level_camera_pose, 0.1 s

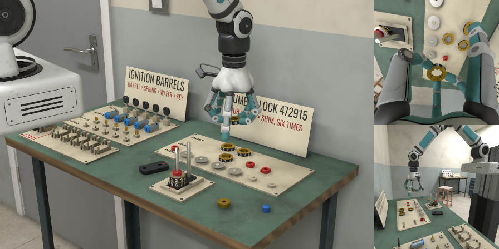R 110 463 1237, 0 100 1, 100 0 4, 34, tips 0 -25 132, 94 -31 143, 14 20 132, -14 20 132, -90 -29 145. Base. Camera 593, -1 35 94, 100 1 0
R528616559500600501600500504034t500500500i500500500m500500500r500500500l500500500 B500500500

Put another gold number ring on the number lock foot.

R517616552500600500600500494019t500506496m497495497r503495497
